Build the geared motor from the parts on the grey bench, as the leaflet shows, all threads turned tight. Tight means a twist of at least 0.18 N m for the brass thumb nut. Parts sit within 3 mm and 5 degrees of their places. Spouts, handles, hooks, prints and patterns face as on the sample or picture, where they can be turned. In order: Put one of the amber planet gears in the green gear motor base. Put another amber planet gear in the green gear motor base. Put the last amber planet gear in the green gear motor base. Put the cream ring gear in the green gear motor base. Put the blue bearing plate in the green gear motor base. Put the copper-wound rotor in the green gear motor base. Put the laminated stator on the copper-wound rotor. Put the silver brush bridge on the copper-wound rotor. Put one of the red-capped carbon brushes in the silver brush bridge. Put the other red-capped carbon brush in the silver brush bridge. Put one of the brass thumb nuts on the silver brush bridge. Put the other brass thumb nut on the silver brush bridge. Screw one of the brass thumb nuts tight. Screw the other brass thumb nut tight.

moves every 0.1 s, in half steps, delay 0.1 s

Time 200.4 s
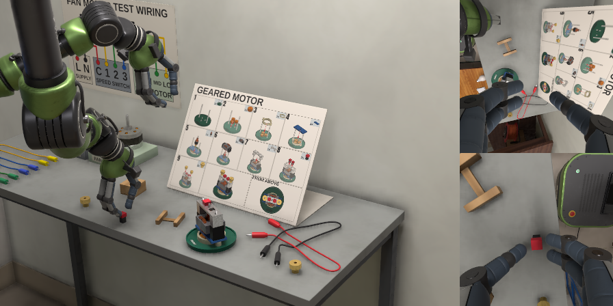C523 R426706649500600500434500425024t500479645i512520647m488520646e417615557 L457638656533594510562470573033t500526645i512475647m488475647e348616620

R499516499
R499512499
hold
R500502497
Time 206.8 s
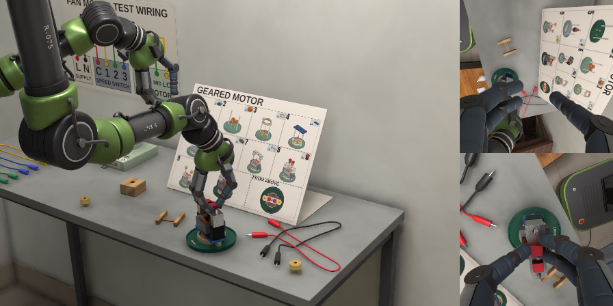C523 R483690619493600500411494455010t500485645i512512646m488513646e421616542 L457637656533594510562470573033t500526645i512475647m488475647e348616620

R499498499i500497499
hold
hold
hold
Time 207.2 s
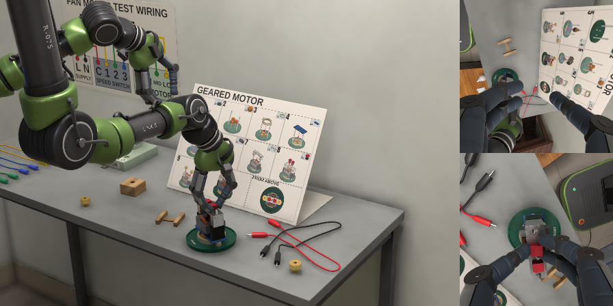C523 R483690619493600499411494455010t500485645i512512646m488513646e421616542 L457637656533594510562470573033t500526645i512475647m488475647e348616620

hold
hold
Rt500503499i500498499m500497499 L493498496
Rt500501500i500499500m500499500 L488500495
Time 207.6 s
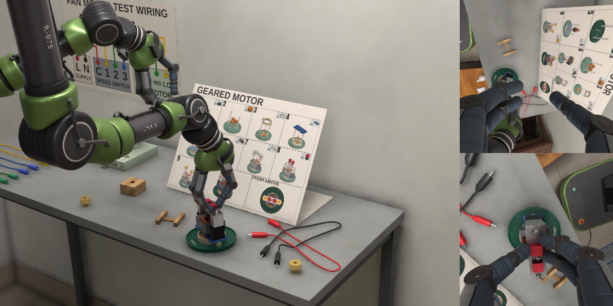C523 R483689618493600500411494455010t500485645i512512646m488513646e421616542 L457637656533594510562470573033t500526645i512475647m488475647e348616620

Rt500499500i500501500m500501500 L476500491
Rt500497500i500503500m500503500 L465500487
Rt500496500i500504500m500504500 L451500482
Rt500493500i500509500m500508500 L442500480
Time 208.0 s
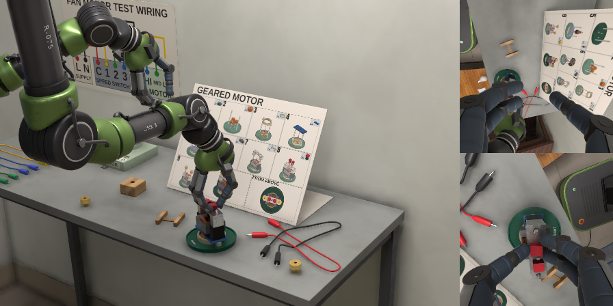C523 R483689618493600500411493455014t500483645i512514646m488515646e421616542 L454638655533594510562470573033t500526645i512475647m488475647e345617619

R497494497t500492500i500510500m500508500 L442498480
R499486499 L447498481
R500474497504500496500i500504500 L460498488
R505466494508502491500 L471498490
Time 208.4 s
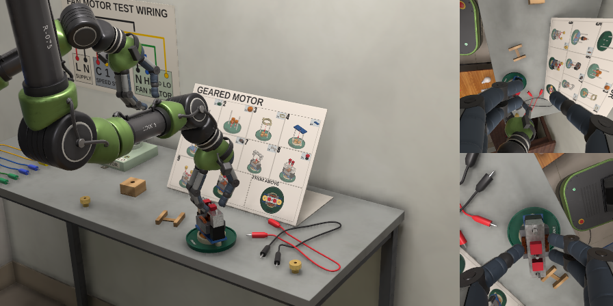C523 R483689618493600500411494455031t500475645i512524646m488523646e421616542 L446637652533594510562470573033t500526645i512475647m488475647e337616617

R515464484519508479500 L483498495
R528468472530514467500
R546476455534520460500
R565484443533524457500
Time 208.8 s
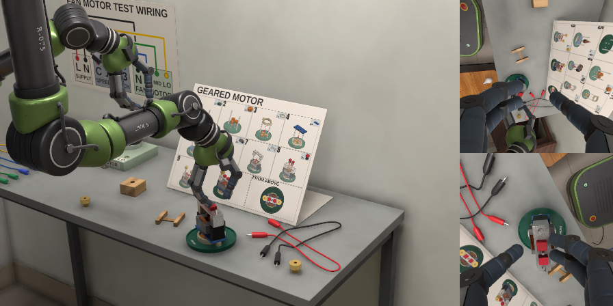C523 R485684617501600507409504458032t500475645i512524646m488524646e417617537 L443637651533594510562470573033t500526645i512475647m488475647e333616617

R585496431527528465500
R601512422520530472500
R612532416509532484500
R618546412501532493500
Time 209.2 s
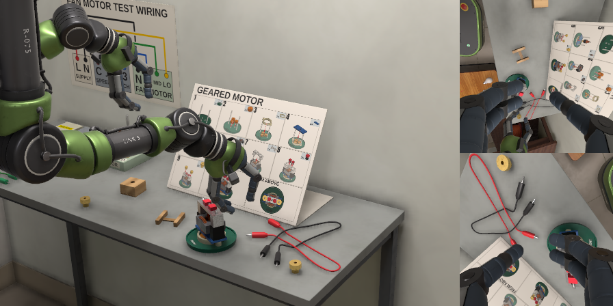C523 R499683606524595521408529475032t500475645i512524646m488524646e411616530 L443637651533594510562470573033t500526645i512475647m488475647e333616617

R614560417492532506500
R603566423488530516500
R588568436483526528500
R571564449480522533500
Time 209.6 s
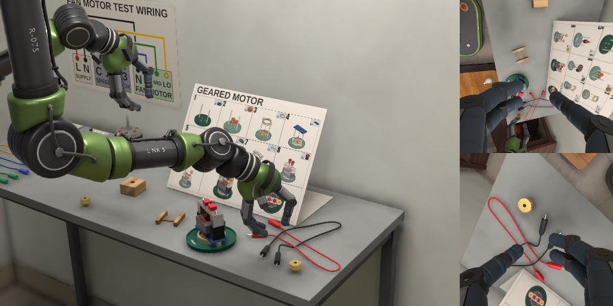C523 R517693594524596515404526490032t500475645i512524646m488524646e417617537 L443637651533594510562470573033t500526645i512475647m488475647e333616617

R555556463480518536500
R540546474482514535500
R525532482486510528500
R514520488490506520500
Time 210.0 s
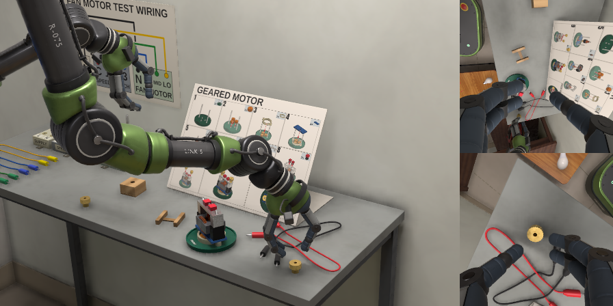C523 R525701588509600505400509497032t500475645i512524646m488524646e432615545 L443637651533594510562470573033t500526645i512475647m488475647e333616617

hold
hold
hold
hold
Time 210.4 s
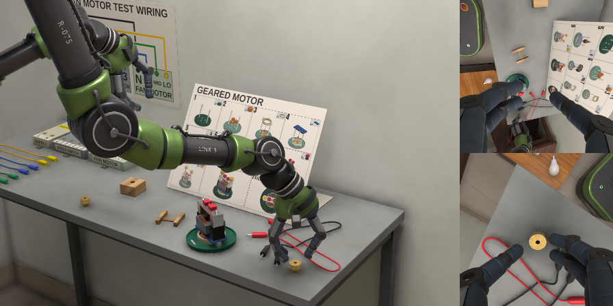C523 R526704587500600500400500499032t500475645i512524646m488524646e439613549 L443637651533594510562470573033t500526645i512475647m488475647e333616617

R500498500
hold
hold
hold
R497502500
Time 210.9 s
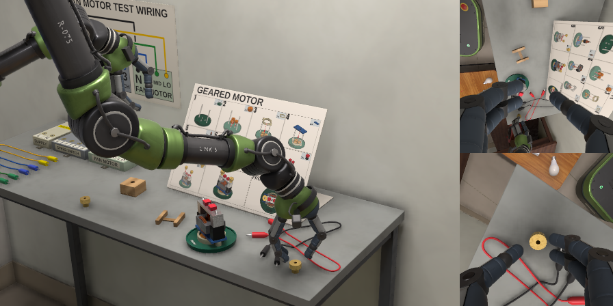C523 R527704587500600500400500499032t500475645i512524646m488524646e439613549 L443637651533594510562470573033t500526645i512475647m488475647e333616617

R497508500
R497516500
R499522499
R499524499
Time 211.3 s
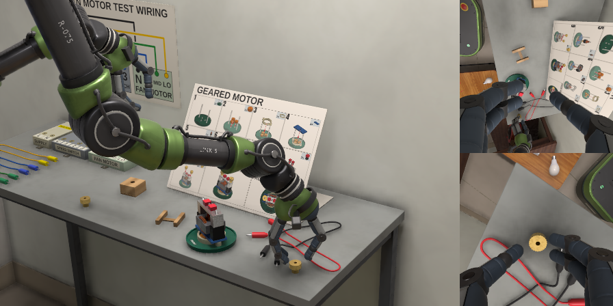C523 R526705587500600500400500499032t500475645i512524646m488524646e440613549 L443637651533594510562470573033t500526645i512475647m488475647e333616617

R499522499
R499518499
R496512499
R497506500
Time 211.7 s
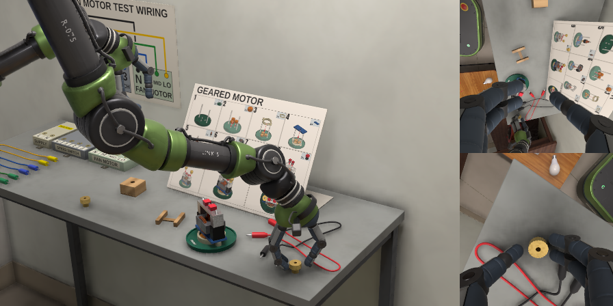C523 R527709587500600500400500499032t500475645i512524646m488524646e441612550 L443637651533594510562470573033t500526645i512475647m488475647e333616617

hold
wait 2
Rt500504500i500496500m500496500
Rm500495500
Rt500505500i500496500
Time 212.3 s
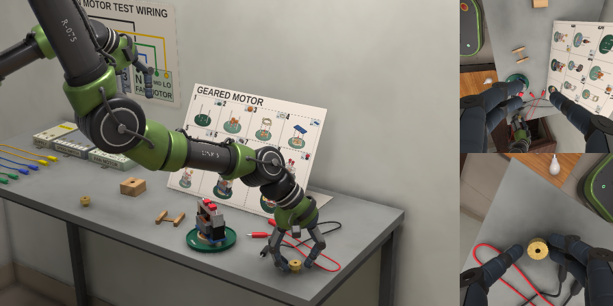C523 R526710587500600500400500499031t500475645i512524646m488523646e442612550 L443637651533594510562470573033t500526645i512475647m488475647e333616617

Rt500505500i500496500m500495500
R499498499t500504500i500496500m500495500
Rt500504500i500496500m500495500
Rt500499500i500496500m500499500
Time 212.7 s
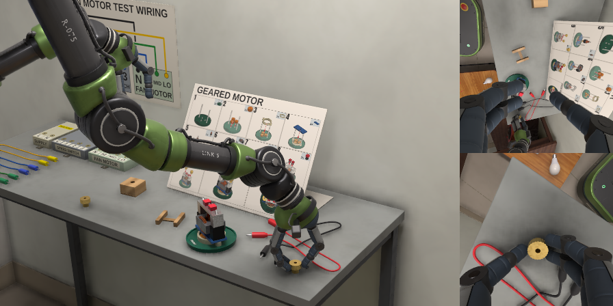C523 R526710587500600500400500499020t500481645i512519646m488518647e442612550 L443637651533594510562470573033t500526645i512475647m488475647e333616617

Ri500495500m500501500
R499498499t500504499i500499499m500497499
Rt500508497i500498498m500494498
Rt500507498i500499499m500495499
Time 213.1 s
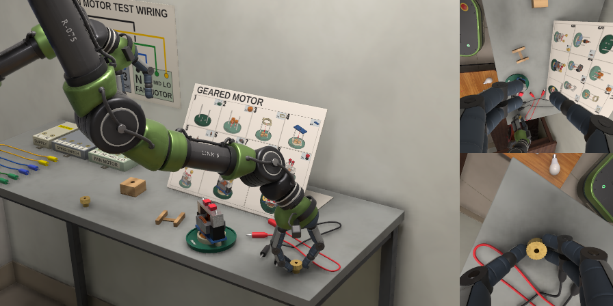C523 R526710587500600500400500499019t500480646i512516647m488517647e442612550 L443637651533594510562470573033t500526645i512475647m488475647e333616617

Rt500505499m500497499
Rt500505499i500496499m500495499
R497492500m500495498
R497484500501500499500t500506498i500495499m500494498
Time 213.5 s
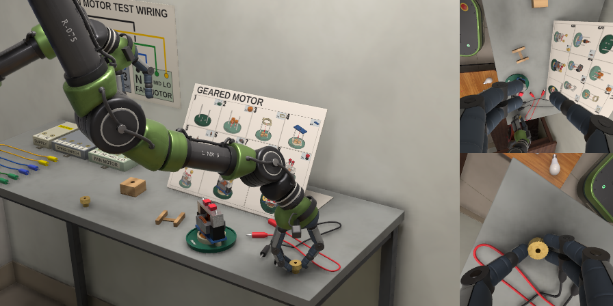C523 R526710586500600500400500499017t500483645i512517646m488517647e442612550 L443637651533594510562470573033t500526645i512475647m488475647e333616617

R492470503504498493500
R483458509508494483500
R467440521513488471500
R451426536518482462500i500495498
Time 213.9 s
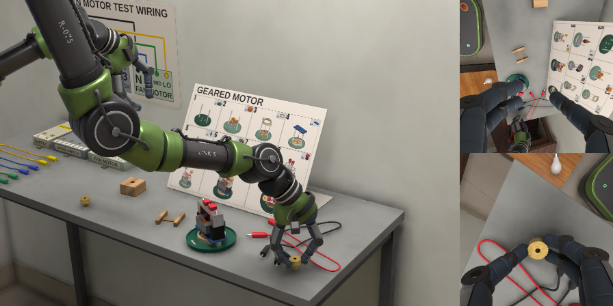C523 R526707587502600501400502499017t500483645i512517647m488516647e438614548 L443637651533594510562470573033t500526645i512475647m488475647e333616617

R430412553521476459500t500507498i500494498m500493498
R415404566521472462500t500508497
R402404581518468471500
R392408591515466481500
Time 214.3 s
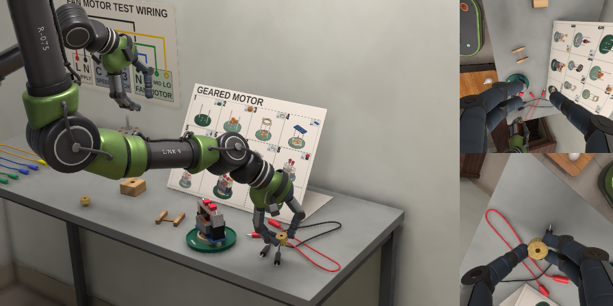C523 R518694594522597512403523489017t500483645i512517646m488516647e421617540 L443637651533594510562470573033t500526645i512475647m488475647e333616617

R384418600509464490500i500494498
R382430603504462498500
R382446603497462506500
R386460602491462513500
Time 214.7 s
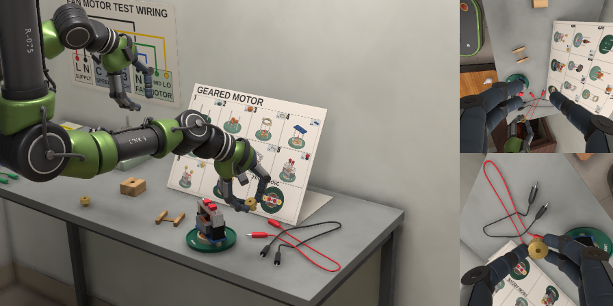C523 R501681609527594522409532474016t500483645i512517646m488516647e412616531 L443637651533594510562470573033t500526645i512475647m488475647e333616617

R397478593480464519500
R410492583471466525500
R427506569463472529500
R443512554463476529500
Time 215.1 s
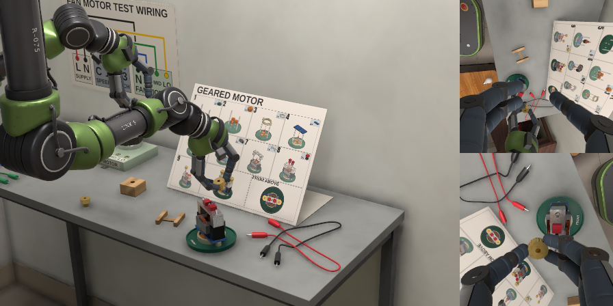C523 R485677623516597518414522455016t500483645i512517646m488516647e415616533 L443637651533594510562470573033t500526645i512475647m488475647e333616617

R462514536468482523500
R475514521480488517500
R486510509489494509500
hold
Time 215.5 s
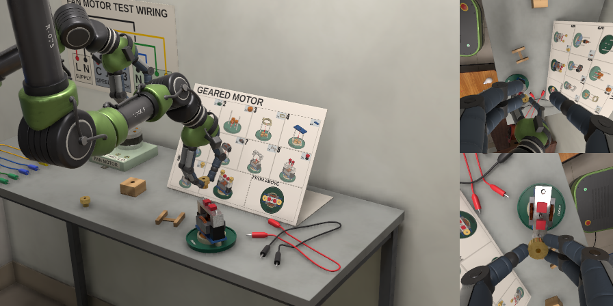C523 R478679630502600502418503443016t500483645i512517646m488516647e421616543 L443637652533594510562470573033t500526645i512475647m488475647e333616617

hold
hold
hold
hold
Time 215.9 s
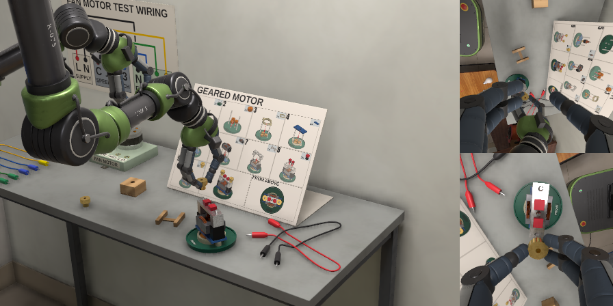C523 R477680631500600500418500442016t500483645i512517646m488516647e422616545 L443637651533594510562470573033t500526645i512475647m488475647e333616617

R500500500
R500504500
R501506499
R501510499
R500512497
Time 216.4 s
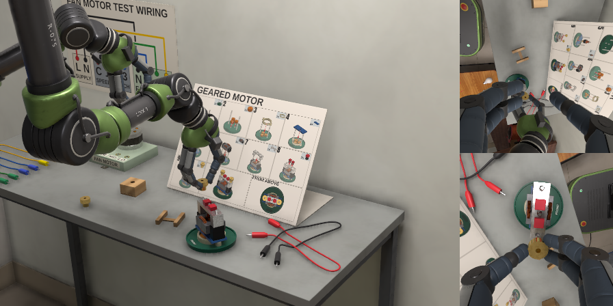C523 R477681631500600500418500442016t500483645i512517646m488516647e422616545 L443637651533594510562470573033t500526645i512475647m488475647e333616617

R499514499
R499514499t500507498m500492497
R499514499
R499514499
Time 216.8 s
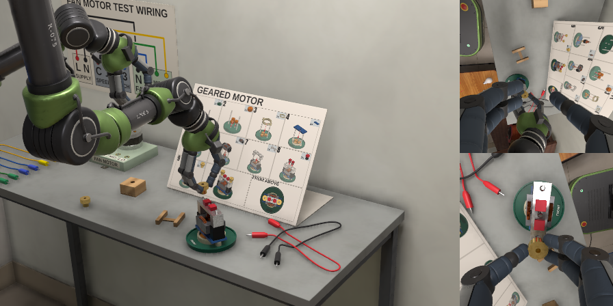C523 R477683631500600500418500442016t500483645i512517646m488516647e422616545 L443637651533594510562470573033t500526645i512475647m488475647e333616617

R499514499
R499514499
R499514499
R499512499
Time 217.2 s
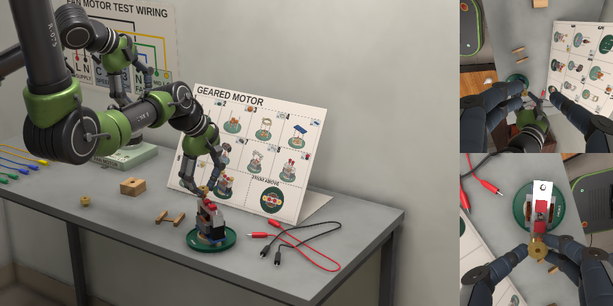C523 R477685631500600500418500443016t500483645i512517646m488516646e422616546 L443637651533594510562470573033t500526645i512475647m488475647e333616617

hold
R499498499
hold
hold
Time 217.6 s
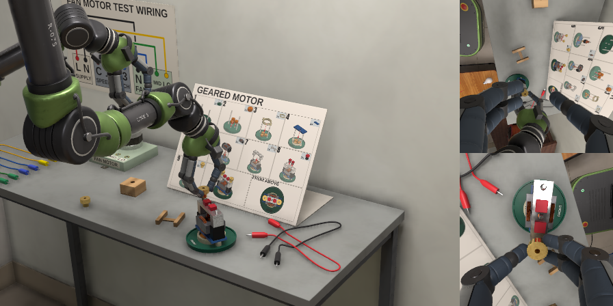C523 R477686631500600500418500443016t500483645i512516646m488515646e422616546 L443637651533594510562470573033t500526645i512475647m488475647e333616617

R499498499
hold
hold
R497494497
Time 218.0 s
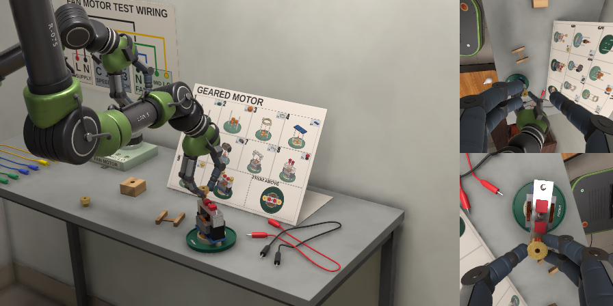C523 R477685631500600500418500443016t500483645i512516646m488515646e422616546 L443637651533594510562470573033t500526645i512475647m488475647e333616617

R499488499
R499480499
R499474499
R497472497
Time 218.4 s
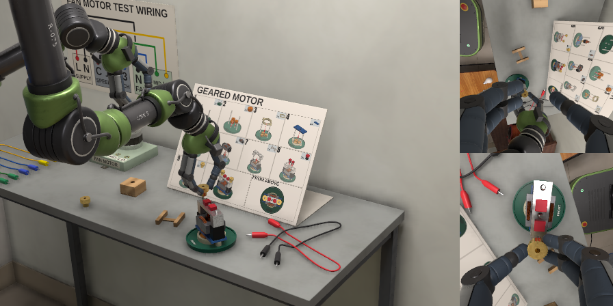C523 R477684631500600500418500442016t500483645i512516646m488515646e422616546 L443637651533594510562470573033t500526645i512475647m488475647e333616617

R497474497
R497482497499500499500
hold
hold
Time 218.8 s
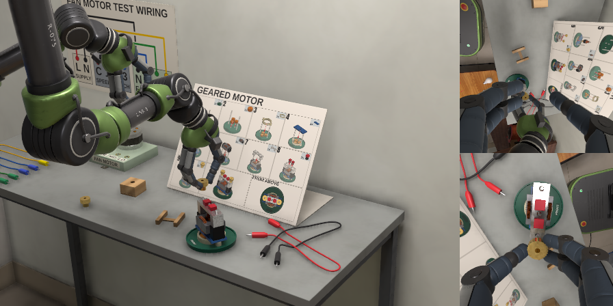C523 R477680631500600500418500443016t500483645i512516646m488515646e422616545 L443637651533594510562470573033t500526645i512475647m488475647e333616617

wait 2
R499500499
R499502499i500494498m500494498
R497506500
R497510500
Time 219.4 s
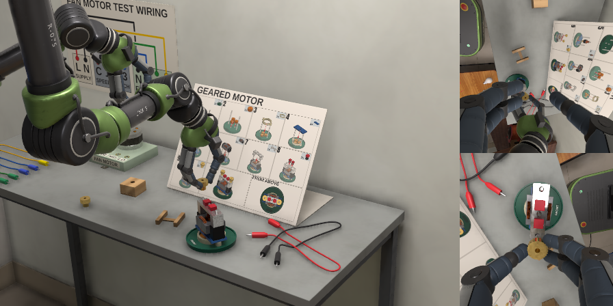C523 R477680631500600499418500443016t500483645i512516646m488515646e422616545 L443637651533594510562470573033t500526645i512475647m488475647e333616617

R497512500
R499514499
R499514499
R499514499
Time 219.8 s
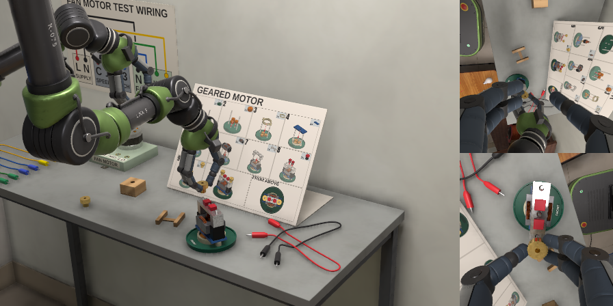C523 R477682631500600499418500442016t500483645i512516646m488515646e422616545 L443637651533594510562470573033t500526645i512475647m488475647e333616617

R499514499
R499514499
R499514499
R499514499
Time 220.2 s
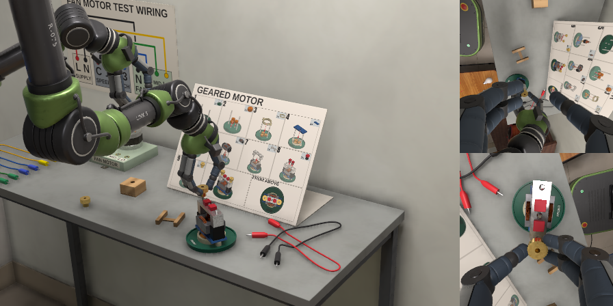C523 R477685631500600499418500443016t500483645i512516646m488515646e422616546 L443637651533594510562470573033t500526645i512475647m488475647e333616617

R499512499
hold
hold
hold
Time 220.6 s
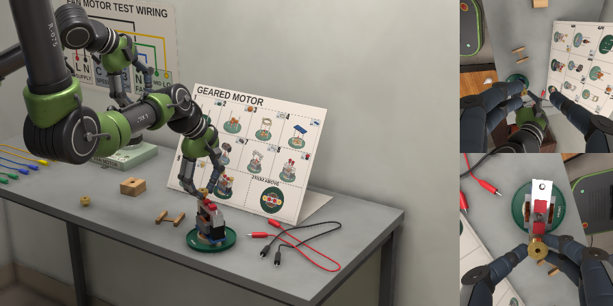C523 R477687631500600499418500443016t500483645i512517646m488515646e422616546 L443637651533594510562470573033t500526645i512475647m488475647e333616617

Rt500506498i500495498m500495498 L497504500499498501500i500501500m500501500
Rt500502500i500498500m500498500 L494512503496494502500
Rt500499500i500501500m500501500 L491528510492486503500
Rt500498500i500502500m500502500 L485546516486478506500
Rt500496500i500503500m500503500 L474570525481466509500
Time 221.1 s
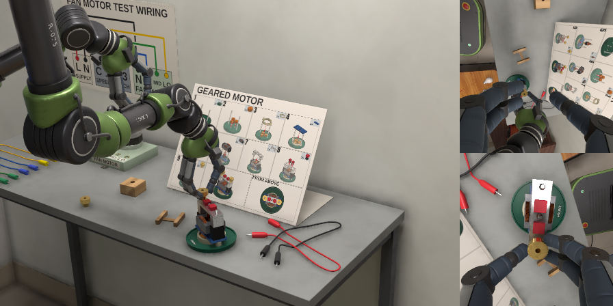C523 R477687631500600499418500443017t500482645i512517646m488516647e422616546 L443638652532594510561471574033t500526645i512476647m488476647e333616617

Rt500496500i500504500m500504500 L463590531475454512500
R499494499 L448610539472440515500
R499484499m500503500 L437622545470428518500
R500466497t500499500 L424630550471420520500
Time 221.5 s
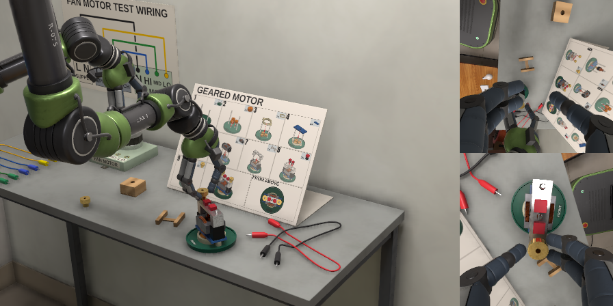C523 R477687631500600499418500443025t500478646i512521646m488520647e422616546 L438652656525597504544485589032t500526645i512476647m488476647e334616616

R501446493503502497500 L416632551473414518500
R509430481515508489500m500501500 L406632550478410518500
R517418464527514479500 L402630546484410518500
R528404442537520474500 L400624541491412519500
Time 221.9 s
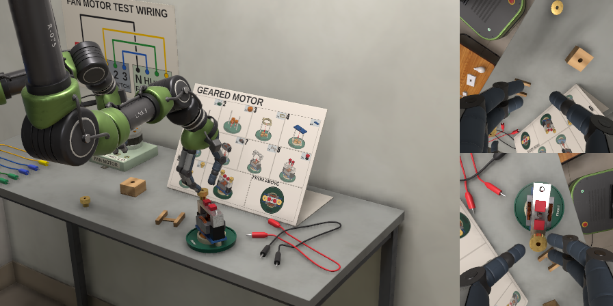C523 R478680630502600501418502443028t500477646i512522646m488522647e421616544 L426672664515599497502502600032t500526645i512476647m488476647e336616616

R540394423538526473500 L403616536494418519500
R554386405534530477500 L409604528498428517500
R564388394526534480500 L419592524501440517500
R574394383518534486500 L433576517503452514500
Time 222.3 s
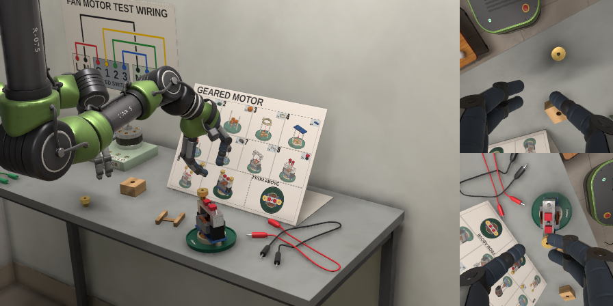C523 R483665621516597519413523456028t500477646i512522646m488522647e413616530 L411691670507600497459506591032t500526645i512476647m488476647e339617617

R578402376509536490500 L445560512503464511500
R582412372503536494500 L459544509503474508500
R582420369498538496500 L470530503503484506500
R580432370496538499500 L483518501
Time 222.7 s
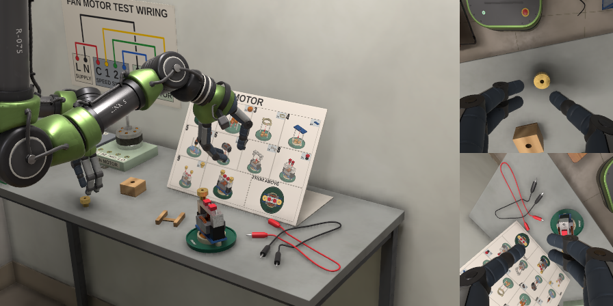C523 R495650603526594523408531475028t500477646i512522646m488522647e405615525 L401702673501600499439501579032t500526645i512476647m488476647e341617618

R578444373494538500500 L490508499501496501500
R573458385494536500500 L496502499500498500500
R566468395494534500500
R554478414497530500500
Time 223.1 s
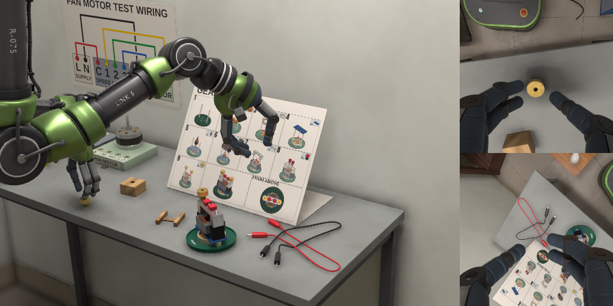C523 R508640584529594516405531493028t500477646i512522646m488522647e404615529 L399704673500600500436500577032t500526645i512476647m488476647e342617618

R542486430501526499500
R529492451503520497500
R520496467503514497500
R510498480
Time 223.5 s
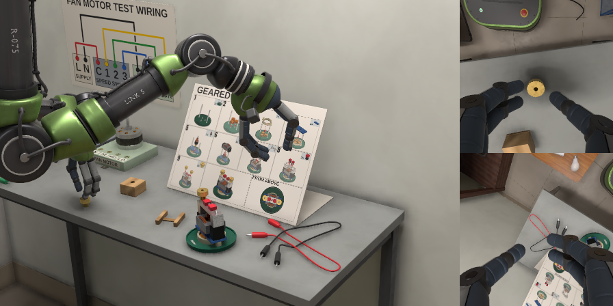C523 R516638572531594511405531506028t500477646i512522646m488522647e406616532 L399704673500600500436500577032t500526645i512476647m488476647e342617618

hold
hold
hold
hold
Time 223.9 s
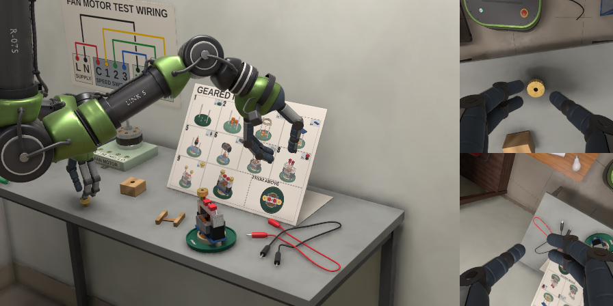C523 R517637570532594511406531510028t500477646i512522646m488522647e407616532 L399704673500600500436500577032t500526645i512476647m488476647e342617618

L499504499
L497508500
L497516500
L499522501
L500526500
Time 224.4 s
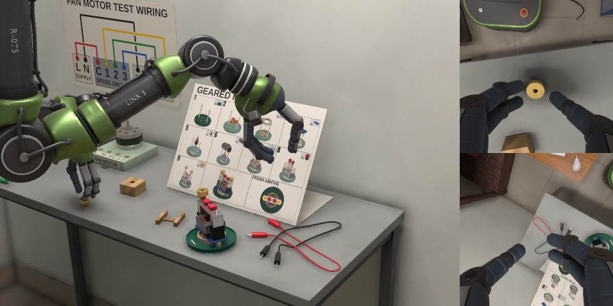C523 R517637569532594511406532510028t500477646i512522646m488522647e406616532 L399705673500600500436500577032t500526645i512476647m488476647e342617618

L500524500
L499518499
L499512499
hold
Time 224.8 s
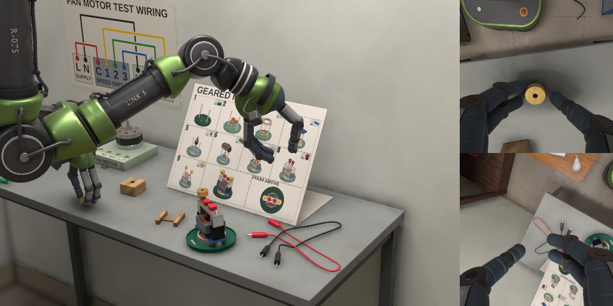C523 R517637570532594511406532510028t500477646i512522646m488522647e406616532 L399709673500600500436500577032t500526645i512476647m488476647e344617619

hold
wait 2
Lt500496500i500505500m500505500
L497500500
Lt500496500i500505500m500505500
